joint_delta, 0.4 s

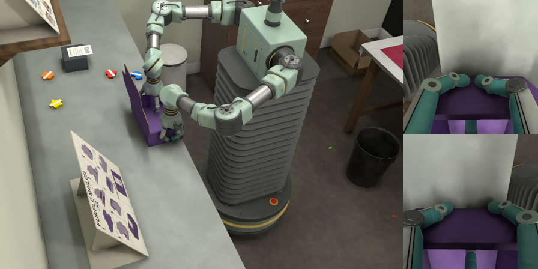R joints 91 21 -108 93 -119 91 73, 509 -103 881, 1 -8 -100, -88 47 -5, 64, tips 0 -40 147, 35 20 146, -35 20 147. L joints 86 30 -99 98 -124 95 72, 502 126 887, 1 -1 -100, 85 53 0, 19, tips 0 16 143, 12 -4 142, -21 -11 143. Torso joints 380. Base. Camera 934 1374 2269, -29 -63 -72, -93 36 6

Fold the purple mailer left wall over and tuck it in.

R495491491494494502503512t500500499i500501500m483507503 L500499500499500499500489t499478488i473505484m535522477 B500500500
